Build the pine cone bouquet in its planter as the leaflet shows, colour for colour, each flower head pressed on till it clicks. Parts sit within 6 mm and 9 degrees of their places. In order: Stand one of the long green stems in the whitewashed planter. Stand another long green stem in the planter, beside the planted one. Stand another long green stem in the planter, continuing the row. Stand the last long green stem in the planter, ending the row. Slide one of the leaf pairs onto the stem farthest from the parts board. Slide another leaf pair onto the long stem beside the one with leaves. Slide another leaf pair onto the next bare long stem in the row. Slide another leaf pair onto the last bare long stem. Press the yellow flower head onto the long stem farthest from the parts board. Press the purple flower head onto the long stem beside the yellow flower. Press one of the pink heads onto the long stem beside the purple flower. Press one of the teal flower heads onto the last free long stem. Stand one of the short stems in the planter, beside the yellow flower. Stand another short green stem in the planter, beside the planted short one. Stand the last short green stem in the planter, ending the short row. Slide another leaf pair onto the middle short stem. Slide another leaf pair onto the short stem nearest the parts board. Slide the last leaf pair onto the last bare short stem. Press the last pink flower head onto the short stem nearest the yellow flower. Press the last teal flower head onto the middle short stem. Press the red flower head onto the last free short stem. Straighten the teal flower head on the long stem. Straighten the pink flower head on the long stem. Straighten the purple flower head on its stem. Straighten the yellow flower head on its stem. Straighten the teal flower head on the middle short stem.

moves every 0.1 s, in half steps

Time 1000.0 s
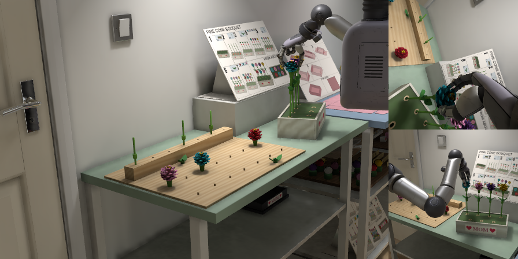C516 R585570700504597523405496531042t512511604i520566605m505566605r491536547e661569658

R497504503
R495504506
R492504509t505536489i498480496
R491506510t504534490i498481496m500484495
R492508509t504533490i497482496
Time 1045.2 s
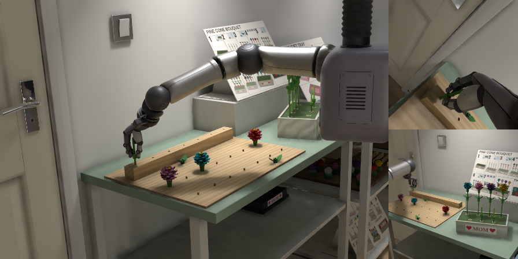C516 R452617604500600500422500563011t513528605i521550606m505553605r492534555e540552615

Rt500507499i499493499m500495499
Rt500502499i499498499m500495500
Rm500495500
Rm500498500
Rt501508498i500495499m500500499r500500499
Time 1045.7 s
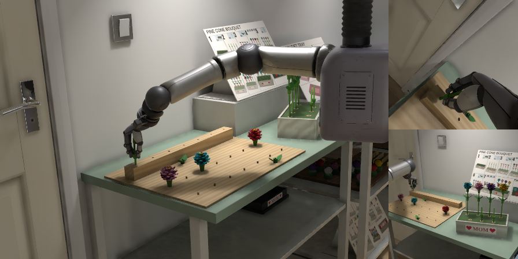C516 R452617604500600500422500563008t512528605i520549606m505548606r492534555e540552615

Rr500500498
Rr500500497
Rm500498499
Rr500500498
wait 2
R501482499
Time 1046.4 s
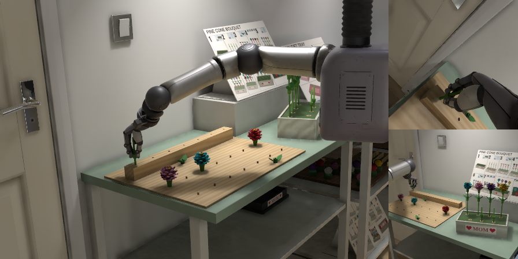C516 R452617604499600500422500563006t512530605i521548606m505549605r492534552e540552615

R501464499
R501438499i498495498r500501499
R506420500e509464511
R522402512t502507498e524454530
R543394527501498499500r500500499e544446550
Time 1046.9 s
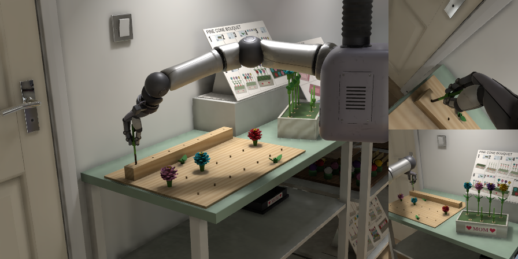C516 R452607604499600500422500563006t512530605i520548606m505549605r492535551e541546617

R571400547e565446571
R591416560500496500500i499494498m500497499
R606436568499496499500
R613448572499496499500
R617454573499496499500m500498499
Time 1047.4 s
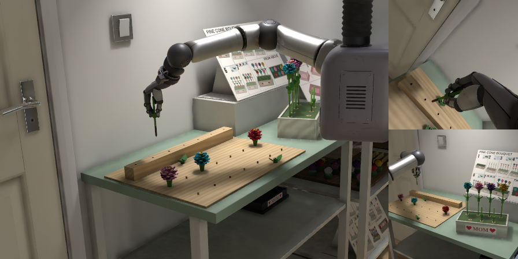C516 R470589617499600500421499561006t512530605i521548606m505549605r492535550e559536634

R619460571501496499500e624498571
R620464573500494497500e628512564
R621466571500494497500
R621466571500492497500
R623468570500492500500
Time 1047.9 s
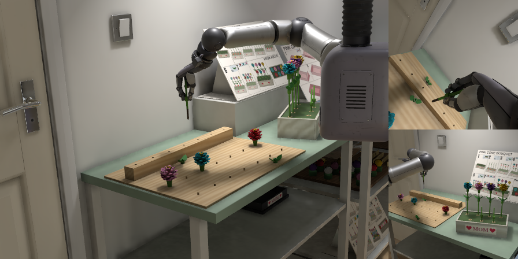C516 R495581633500600500419500558006t512530605i521548606m505549605r492535550e585538647

R623470570500492500500
R623472570499492499500
R623472570500492497500
R623472570500490497500
R621472568500490497500
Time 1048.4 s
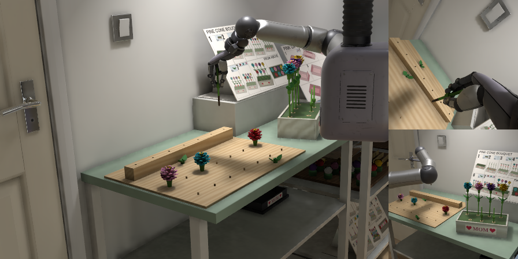C516 R520575648499600500415500553006t512530605i521548606m505549605r492535550e612550650

R624472568500490497500
R624474568500490497500
R624474568501490499500
R624476568501490499500
R624476568500490497500
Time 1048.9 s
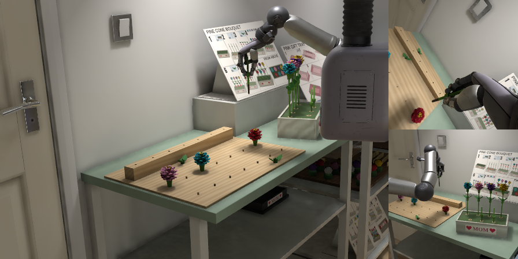C516 R545569663500600500412500547006t512530605i521548606m505549605r492535550e629565644

R624478568499490499500
R624480568499492499500
R626484570499492499500
R625486567500492497500
R626492570501492499500
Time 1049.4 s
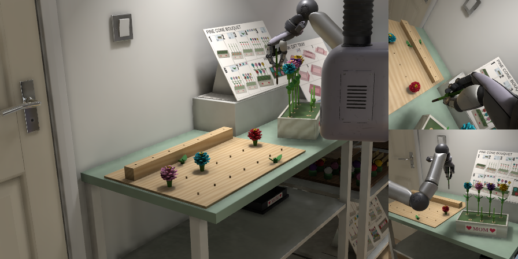C516 R571565677500600499409500541006t512530605i521548606m505549605r492535550e636572638

R624498568501494499500
R623510570501494499500e526492486
R617524570e534482483
R607546569500496497500e537480480
R591568566501496499500e529492480
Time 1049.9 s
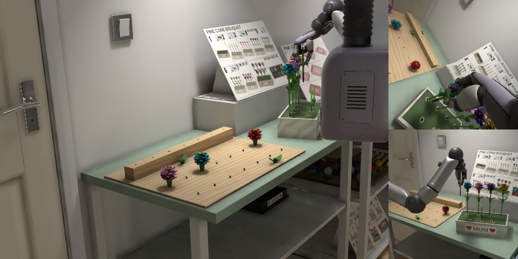C516 R596568692500600499407500537006t512530605i521548606m505549605r492535550e642572635

R563596556e517514481
R534612543501498499500
R506612529501498499500
R491600519
R486578509
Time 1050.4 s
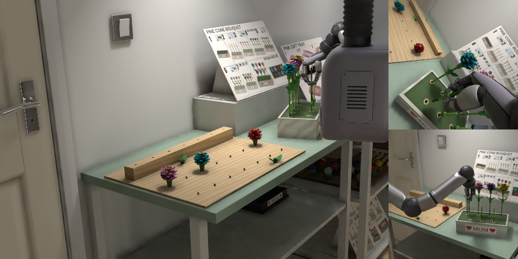C516 R604590702501600499406501535006t512530605i521548606m505549605r492535550e645575631

R485554505
R490530502
hold
hold
hold
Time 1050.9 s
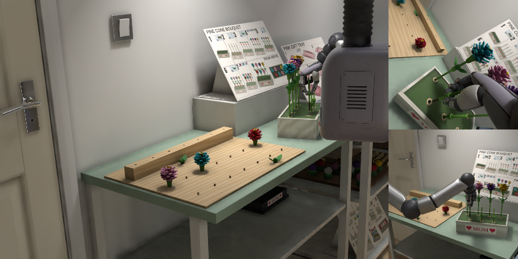C516 R602597703501600500406501535006t512530605i521548606m505549605r492535550e645577630

R497498497
hold
hold
hold
hold
hold
R496500499
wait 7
R500512497502500504500
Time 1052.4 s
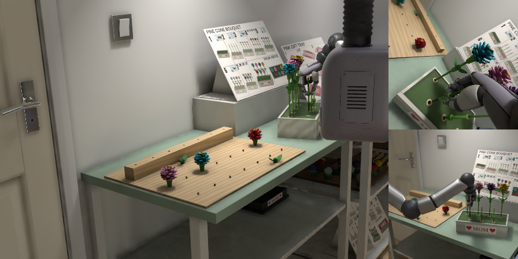C516 R602597703501600500406501535006t512530605i521548606m505549605r492535550e645577630

R503526497503500505500
R503538497e501524487
R501542499e498522490
R499540499
R499536499t503507498i498494498m500497499
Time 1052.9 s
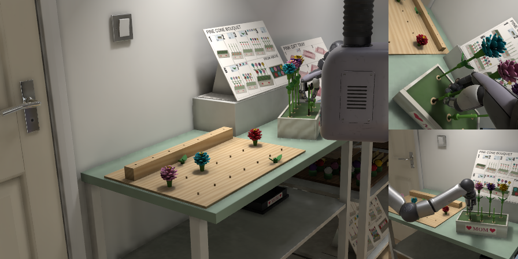C516 R602604702498600501406498535006t512530605i521548606m505549605r492535550e645581628

R499532499
R500526497
R499522499
R499516499
R499510499
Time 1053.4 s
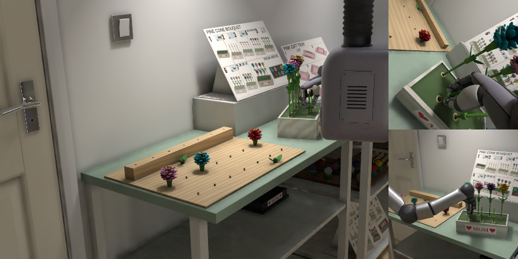C516 R602610703498600501406498535006t513530605i520548606m505548605r492535550e645583627

hold
hold
hold
Rt501506499i499495499m500499500
Rt500502500i500498500
Rt500499500i500501500m500501500
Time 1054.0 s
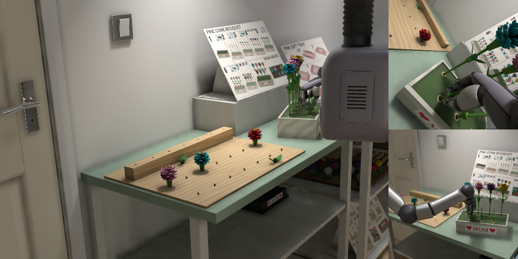C516 R602611702498600501406498535007t513529605i521548606m505548605r492535550e645583627

Rt500498500i500502500m500502500
Rt500497499i500504499m500504499
Rt500496500i500504500m500505500
Rt500494499i499507499m500507500r500499502
Rm500504501r500499504
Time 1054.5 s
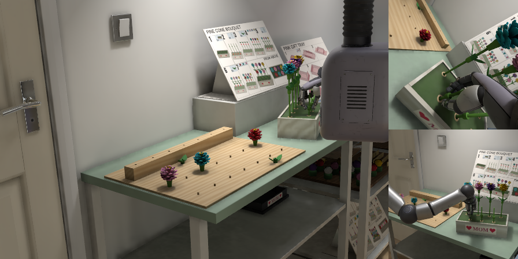C516 R602611702498600501406498535017t513525605i520554606m505554605r492534550e645583627

hold
Rt500499500i500501500r500500503
hold
hold
Rr500500501
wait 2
R497482497
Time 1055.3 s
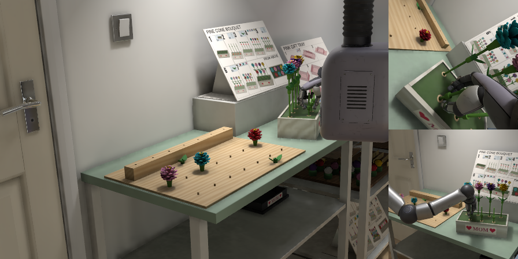C516 R602611702498600501406498535022t513522604i520557605m505556606r492534555e645583627

R497464497
R497436497e496484513
R501420496
R511416488
R524428479500500500500
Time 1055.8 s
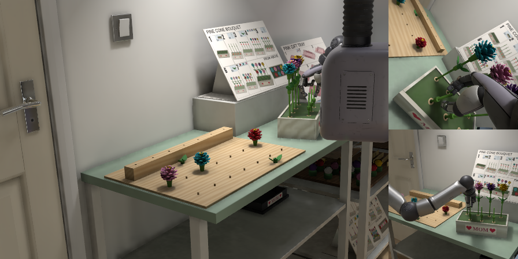C516 R603597702498600501406498535022t513522604i520557605m505556606r492534555e645580629

R530444473
R530460473
R519476482
R509488490
hold
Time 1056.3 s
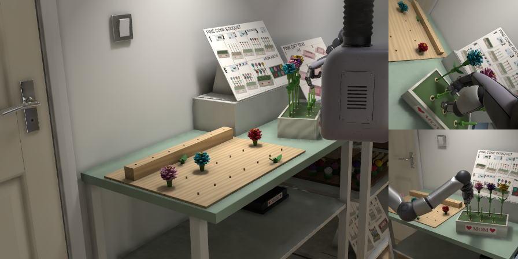C516 R608591698498600501406498535022t513522604i520557605m505556606r492534555e648578627

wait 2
Rt500499500i500501500m500500499
Rt500493501i499509502m499494495
Rt500481502i497521502m499482480
Rt500473500i495527499m500481467
Rt500475497i495522496m501489466
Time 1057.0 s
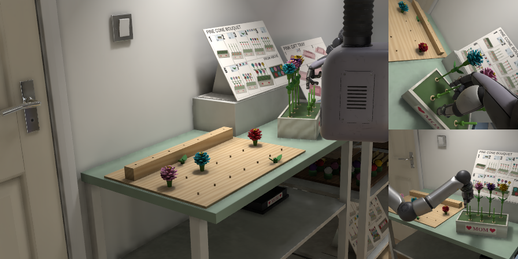C516 R608591698498600501406498535041t512504606i517577607m504539585r492534555e648578627

Ri495512497m501498478
hold
Rm500500497
hold
hold
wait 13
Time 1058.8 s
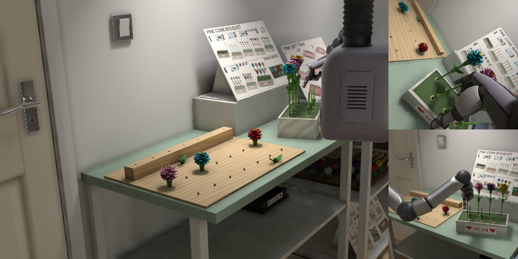C516 R608591698498600501406498535060t512489603i512587604m505537563r492534555e648578627

R490480491t500513502i500492501
R477462477t500517502i500488501e497500503
R451450453500502500500t500515501i500488500e500504497
R427452432499506499500t500511500e502510491
R406462416499508499500t500510499i500492499e504510490
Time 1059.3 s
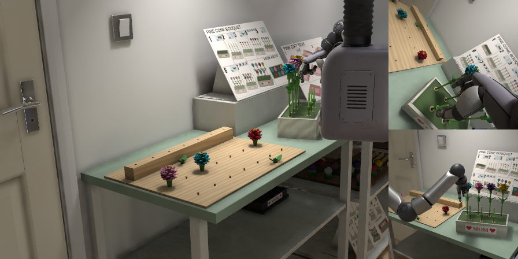C516 R600583690498600501407498536034t512508605i512573605m505537563r492534555e648579626

R393472410497508497500t500513500i500488500e503508494
R385482410497508497500t500511500i500488500e497502503
R380488412497510497500t500509500i500489500e491494513
R376494416497512497500t501508498i501490498m500500499r500500499
R374500419497514497500t500501500i500497500r500501500
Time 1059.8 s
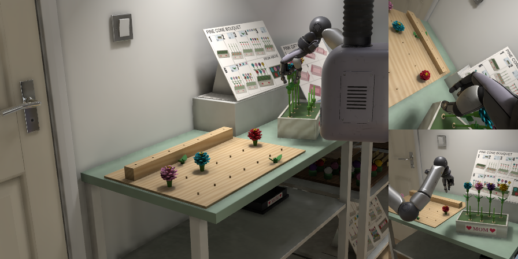C516 R577580672501600500410501543011t513523604i513556604m505536562r492534555e648579627

R371506425496514496500t501507498i501492498r500500499
R369510428496516496500t502520493i503480493m500500498r500500498
R366512434496518496500t500503500i500497500m500500501r500499500
R366516437496518496500t501510497i502491497m500500499r500500499
R365520441496520496500t499489504i498512504m500500501r500500502
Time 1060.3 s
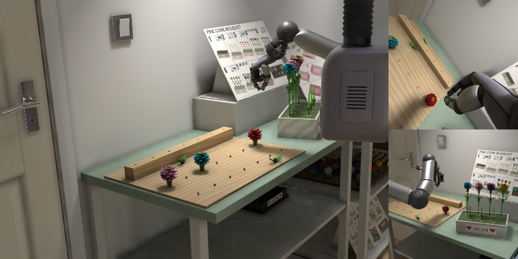C516 R550583657505600496416506554000t514534602i515544602m505536561r492534554e638569638

R364524445496520496500
R363528449496522496500m500500501
R361530454496520496500
R362534459496520496500t500498500
R362536462496520496500
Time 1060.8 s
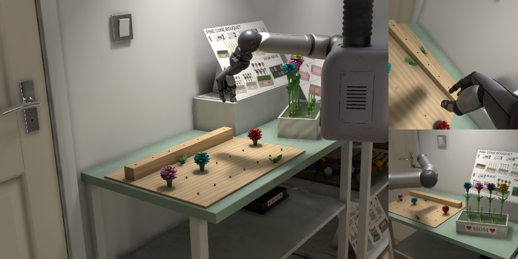C516 R522589647508599492425511565011t513523605i513556606m505536562r492534556e613552650

R362542468497518497500
R362544471497518497500
R363546476497516497500
R364550481497514497500
R365554486499512499500
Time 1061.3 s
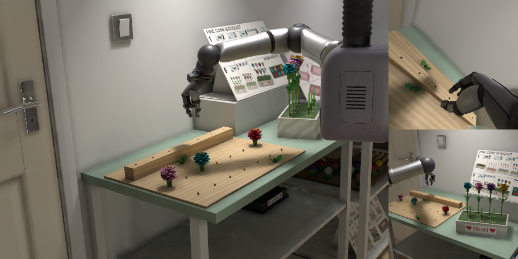C516 R493599642511599488433516573011t513522605i513556606m505536562r492534556e582542647

R366558490499510499500e364520445
R369564496500508500500
R378568498500508500500
R398572503499506501500
R422572503499506501500
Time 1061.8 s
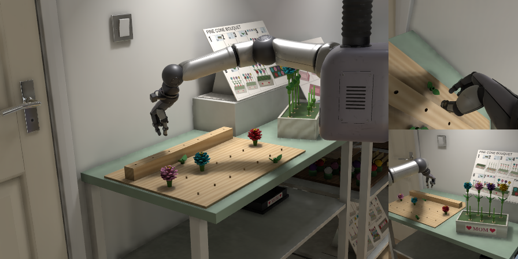C516 R468613641511598486438518576011t513522605i513556606m505536562r492534556e555548633

R453566504
R478554504
R495532503
R501514501501500501500
hold
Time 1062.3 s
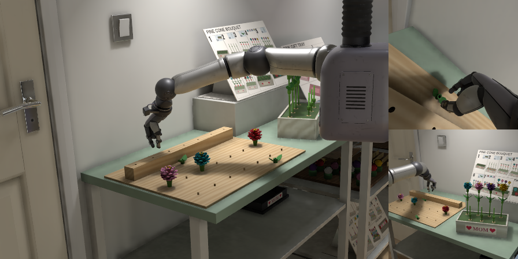C516 R464622641511598486438517577011t513522605i513556606m505536562r492534556e548555626

hold
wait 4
R504496498
hold
hold
hold
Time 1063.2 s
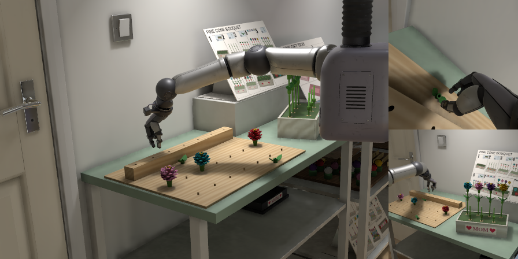C516 R464622641511599486438517577011t513522605i513556606m505536562r492534556e548555627

hold
R500498497
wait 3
R503520497
R503542497500498500500
R503554497
R500548497
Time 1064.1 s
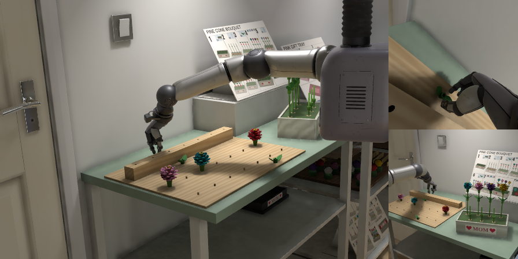C516 R464629641511598486438518576011t513522605i513556606m505536562r492534556e547558626

R500532497
hold
hold
hold
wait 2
Rt500506500i501494500
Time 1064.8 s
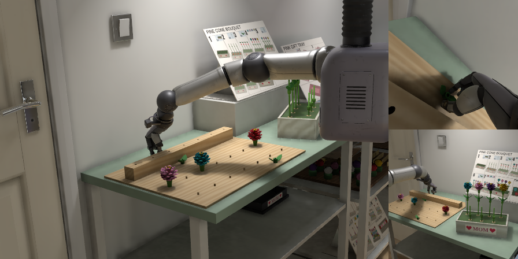C516 R464632641511599486438517576011t513522605i513556606m505536562r492534556e546560625

hold
Rt500506500i501493500
Rt500506500i501494500
Rt500505500i501494500
Rt500504498i500495498r500500499
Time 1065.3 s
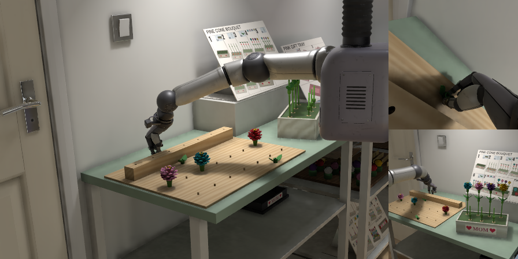C516 R464632641511598486438517576002t513529605i514549607m505536562r492534556e546560625

Rt501508497i501492496m500500498r500500498
Rt501509496i501491496m500500497r500500497
Rt501510497i502491497
Rm500500497r500500498
Rr500500498
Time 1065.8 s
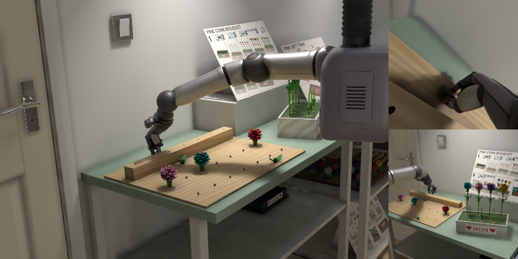C516 R464632641511598486438517576000t513530604i514548606m505537558r492534552e546560625

hold
Ri501490497m500500497r500500498
hold
R501496499r500500498
R501484499m500500498r500500498
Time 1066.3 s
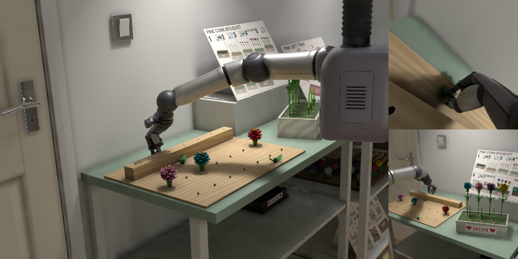C516 R464632641511598486438517576000t513530604i514548606m505537555r492534550e546560625

R503468500e509488511
R515440508500498500500e523468528
R531416520m500501498r500501499e545454546
R553400537500496500500e563442562
R573400547500496500500e583442569
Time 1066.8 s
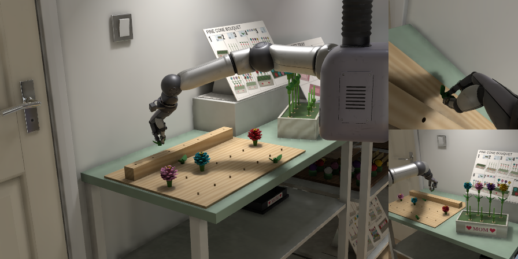C516 R469618645511599487437517575001t513529604i514548606m505538553r492535548e552553631

R588406555500494500500e594448568
R595412558501494499500r500501499e600460562
R600416560501494499500
R602420560499492499500
R607426561499492499500
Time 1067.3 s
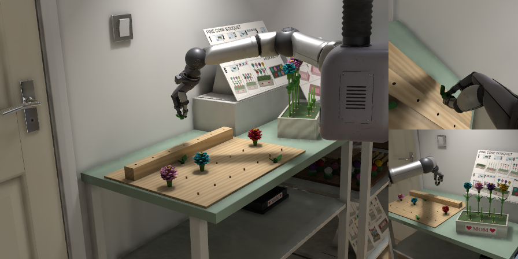C516 R489600658511599488433517573001t513529604i514548606m505538552r492536547e573545644

R607428561499490499500
R610432561501490499500
R611432559501490499500
R612436558500488500500
R612436558499488499500
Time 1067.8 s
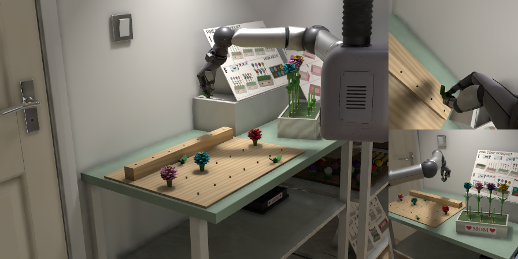C516 R512586671512599489428516567001t513530604i514548606m505538552r492536547e596544650

R614440556499486499500
R615440555500486497500
R618442554501486499500
R618444554501486499500t503509497r500501500
R619448556501486499500
